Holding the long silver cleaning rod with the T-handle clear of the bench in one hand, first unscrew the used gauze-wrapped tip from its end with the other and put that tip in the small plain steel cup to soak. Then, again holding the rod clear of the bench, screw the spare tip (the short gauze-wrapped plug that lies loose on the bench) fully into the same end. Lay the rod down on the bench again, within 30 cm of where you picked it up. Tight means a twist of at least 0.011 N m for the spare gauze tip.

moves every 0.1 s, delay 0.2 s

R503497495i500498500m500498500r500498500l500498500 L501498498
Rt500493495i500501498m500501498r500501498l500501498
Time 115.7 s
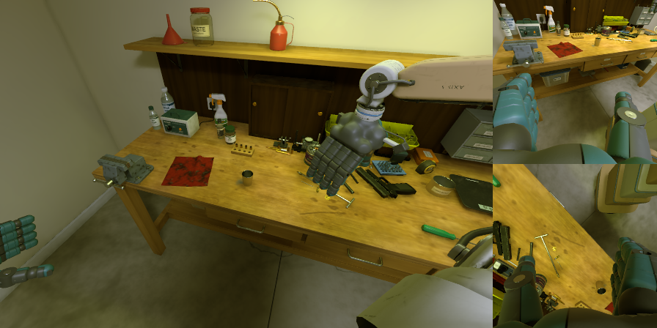C540 R576604365500600499411500455157t500404681i543593684m514593684r486593684l457593684e626519301 L353636321560540569577492437156t500597680i543407683m514407683r486407683l457407683e375594220

Rt500507502i500484505m500484505r500484505l500484505
Rt500526509
Rt500526509i500484505m500484505r500484505l500484505
Rt500527508i500484504m500484504r500484504l500484504
Rt500527505i500484503m500484503r500484503l500484503
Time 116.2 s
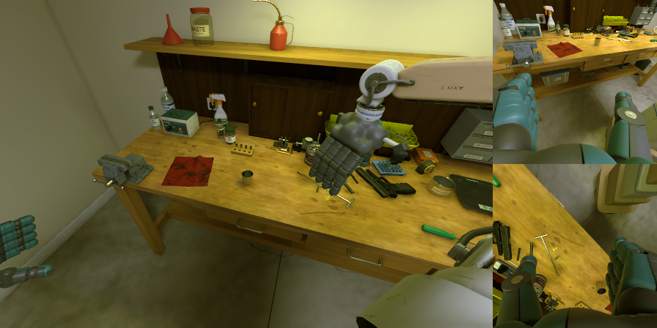C540 R576604365500600499411500455142t500413684i543580688m514580688r486580688l457580688e626520301 L353636320560540569577492437156t500597680i543407683m514407683r486407683l457407683e375594220

Rt500527503i500484502m500484502r500484502l500484502
Rt500527502i500487501m500487501r500487501l500487501
Rt500527500i500490500m500490500r500490500l500490500
Rt500527499i500491500m500491500r500491500l500491500
Rt500527497i500493500m500493500r500493500l500493500
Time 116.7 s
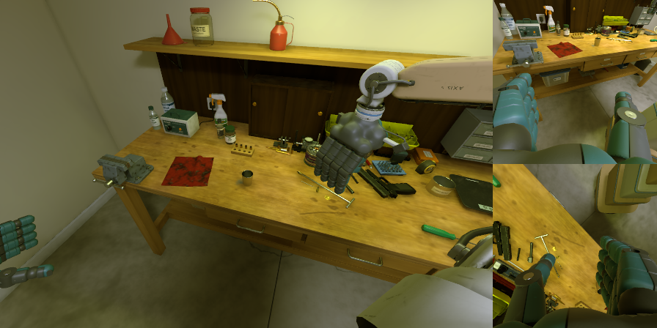C540 R576604365500600499411500455091t500444690i543561691m514561691r486561691l457561691e626520301 L353636320560540569577492437156t500597680i543407683m514407683r486407683l457407683e375594220

Rt500526495i500493499m500493499r500493499l500493499
Rt500526494i500495499m500495499r500495499l500495499
Rt500525492i500495499m500495499r500495499l500495499
Rt500525491i500495499m500495499r500495499l500495499
R502497494500500501500t500520491i500495499m500495499r500495499l500495499
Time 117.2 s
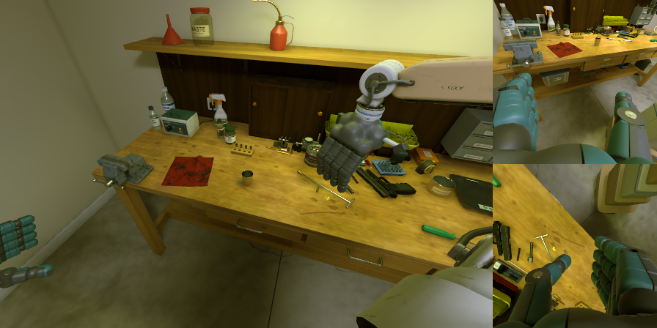C540 R576604365500600499411500455041t500482686i543549690m514549690r486549690l457549690e626520301 L353636320560540569577492437156t500597680i543407683m514407683r486407683l457407683e375594220

R500498494500499502500t500516491i500496498m500496498r500496498l500496498
R496499493499499504500t500511492i500496498m500496498r500496498l500496498
R493500491498498506500t500509492i500496498m500496498r500496498l500496498
R491500491498497507500t500507492i500495498m500495498r500495498l500495498
R487500490498497509500t500507492i500494498m500494498r500494498l500494498
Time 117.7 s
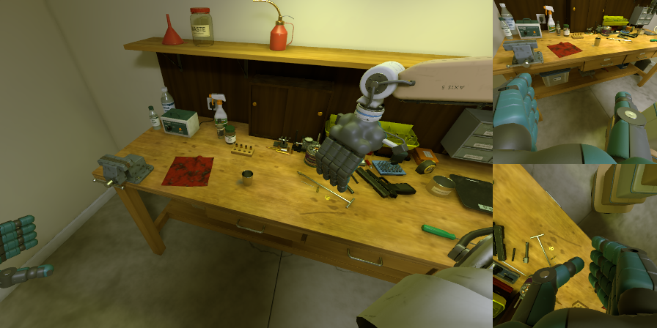C540 R574604364497600498411496454013t500505676i543543688m514543688r486543688l457543688e626519301 L353636320560540569577492437156t500597680i543407683m514407683r486407683l457407683e375594220

R484501489497497511500t500506492i500495498m500495498r500495498l500495498
R482500489497497513500t500506492i500495498m500495498r500495498l500495498
R479498490498498515500t500506492i500495498m500495498r500495498l500495498
R477496492499498516500t500504493
R476494494499498518500t500503495
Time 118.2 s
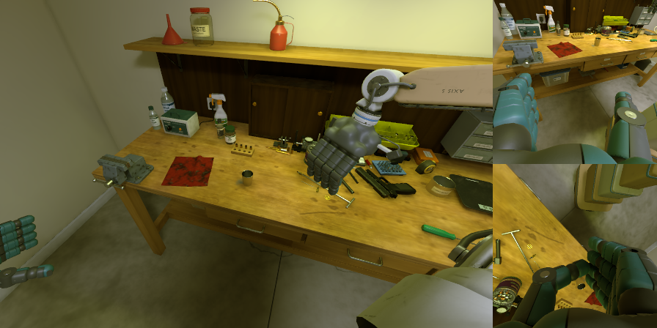C540 R565606361479597492417478449000t500514666i543536685m514536685r486536685l457536685e627521301 L353636320560540569577492437156t500597680i543407683m514407683r486407683l457407683e375594220

R475492497500500520500
R476490500501501520500
R477487504503503520500
R479485509504505521500
R483483514505507520500
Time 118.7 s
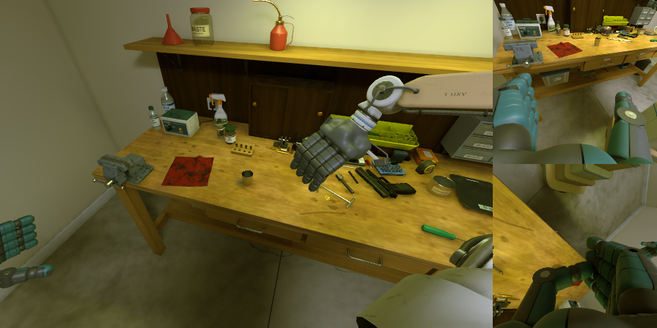C540 R548603362445583492431449449000t500518659i543532684m514532684r486532684l457532684e627522300 L353636320560540569577492437156t500597680i543407683m514407683r486407683l457407683e375594220

R488483519506509520500
R494483525508512518500
R501484531509515516500
R509485535509517514500
R518489537509520512500
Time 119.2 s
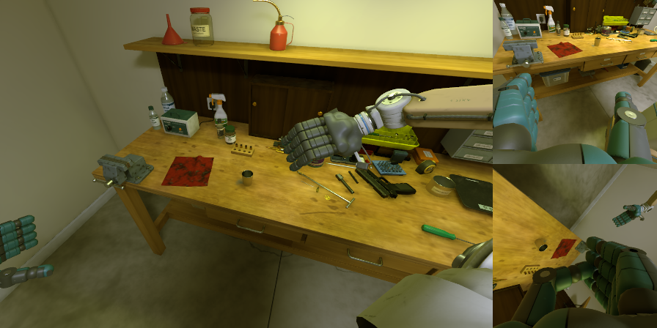C540 R540595375420558512444433452000t500518659i543532684m514532684r486532684l457532684e629525298 L353636320560540569577492437156t500597680i543407683m514407683r486407683l457407683e375594220

R526492540509523509500
R532496542507526507500
R535500540505529506500
R534505534502530505500
R531511525498529504500
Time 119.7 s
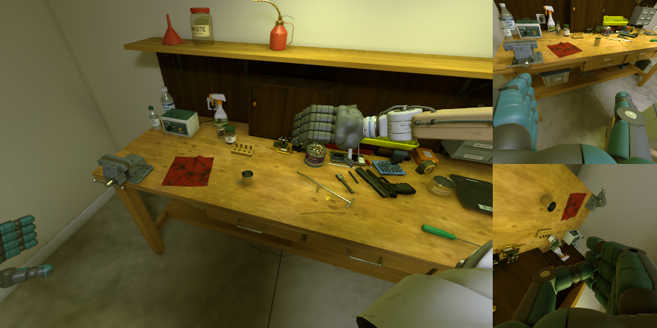C540 R552592400425539553439428466000t500518659i543532684m514532684r486532684l457532684e631529296 L353636320560540569577492437156t500597680i543407683m514407683r486407683l457407683e375594220

R526516515494527503500
R521523504490524502500
R518530495487522501500
R517538485483519499500
R519544476479515498500
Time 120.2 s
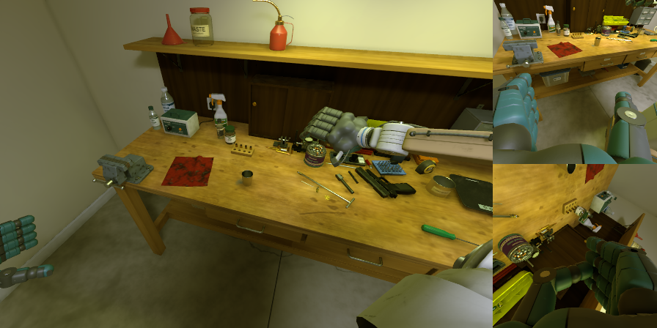C540 R568604410456543579436423507000t500518659i543532684m514532684r486532684l457532684e634543290 L354637319560540569577492437156t500597680i543407683m514407683r486407683l457407683e375595218

R524545472478510496500
R529542472480506495500
R533536474482503496500
R534528476484502497500
R533522478486501497500
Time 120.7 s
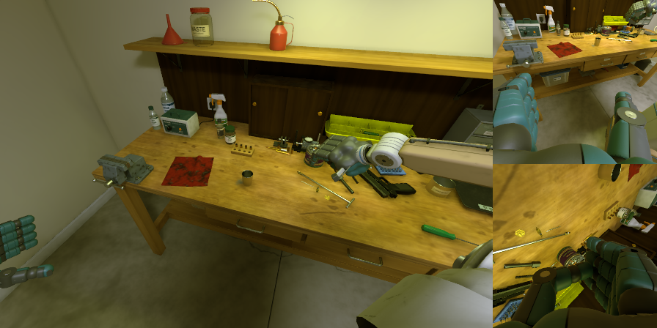C540 R580628400476572565438437546000t500518659i543532684m514532684r486532684l457532684e634551289 L353636320560540569577492437156t500597680i543407683m514407683r486407683l457407683e375594220

R529518480487500498500 L500499499
R527515480488500499500 L500499499
R523511481490500500500
R521508482492500501500
R518506483493500501500
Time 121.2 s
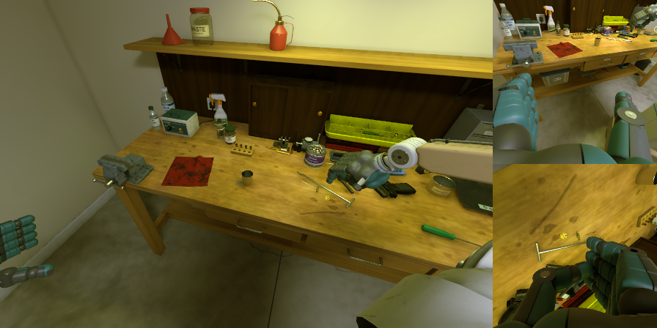C540 R597641389479586546437452560000t500518659i543532684m514532684r486532684l457532684e635547288 L353636321560540569577492437156t500597680i543407683m514407683r486407683l457407683e374594221

R516504485494500502500
R513502488495499502500
R511500489495499502500
R510499490496500502500
R508498492497500502500
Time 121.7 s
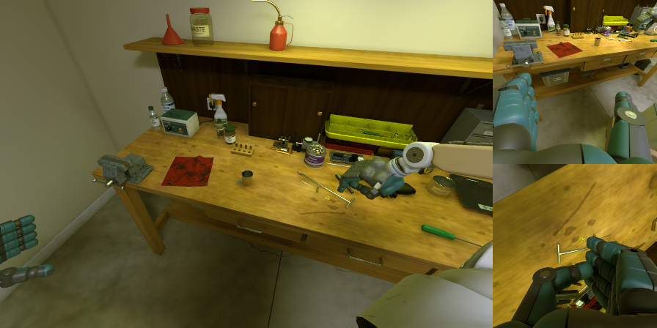C540 R605645382475590536437457565000t500518659i543532684m514532684r486532684l457532684e636544287 L353636321560540569577492437156t500597680i543407683m514407683r486407683l457407683e374594221

R506498493
R505498494499500501500
R504497495499500501500
R502497496
hold
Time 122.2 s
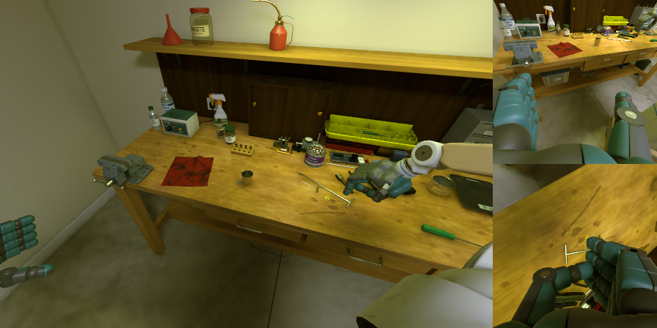C540 R609645379472591532439458567000t500518659i543532684m514532684r486532684l457532684e636543286 L353636321560540569577492437156t500597680i543407683m514407683r486407683l457407683e374594221

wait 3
R500497497
R500496496
R500495496
hold
R500496497
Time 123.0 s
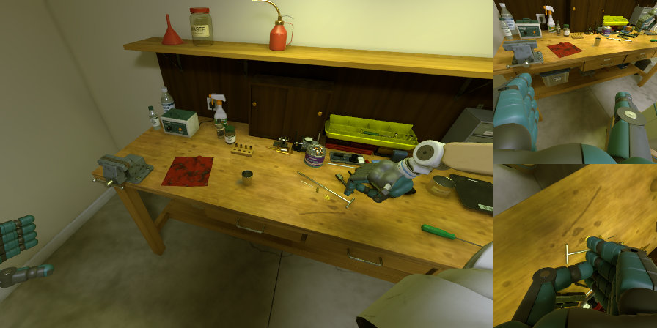C540 R609645378472591531439458567000t500518659i543532684m514532684r486532684l457532684e636542286 L353636321560540569577492437156t500597680i543407683m514407683r486407683l457407683e374594221

R500497497
hold
R500500498
R499510500
R497521502
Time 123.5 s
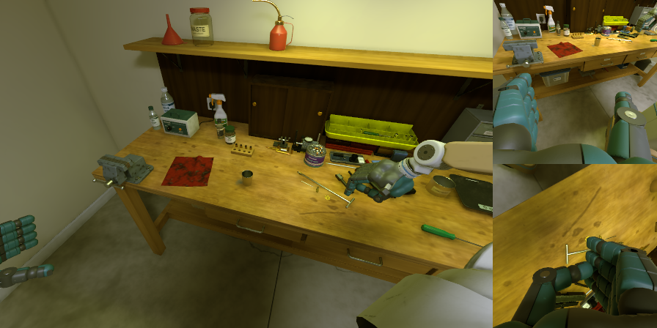C540 R609645378472591531439458567000t500518659i543532684m514532684r486532684l457532684e636540287 L353636321560540569577492437156t500597680i543407683m514407683r486407683l457407683e374594221

R496531504
R495535505
R495533504
R496526502
R498519500
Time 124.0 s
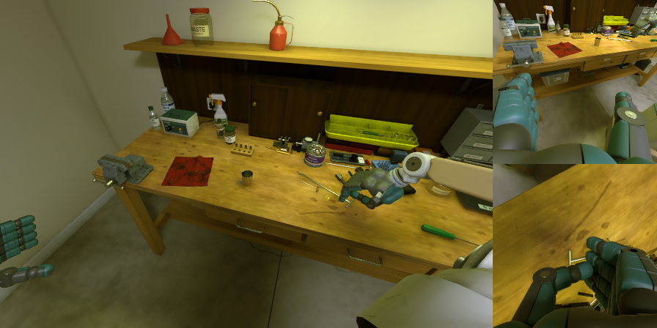C540 R608656380471591531439458567000t500518659i543532684m514532684r486532684l457532684e633564284 L353636321560541569577492437156t500597680i543407683m514407683r486407683l457407683e374594221

R500513499
R501510498
R500508498
R500503498500500500500
R499499498
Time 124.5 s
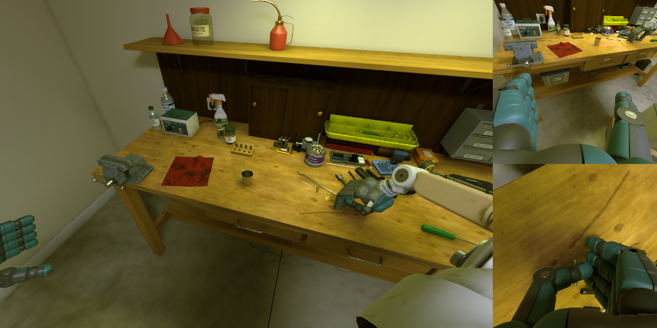C540 R607669381471591531439458567000t500518659i543532684m514532684r486532684l457532684e629577284 L353636321560540569577492437156t500597680i543407683m514407683r486407683l457407683e374594220

Ri500499499m500499499r500499499l500499499
hold
Ri500499499m500499499r500499499l500499499
hold
R501498499
R501498500i500501501m500501501r500501501l500501501
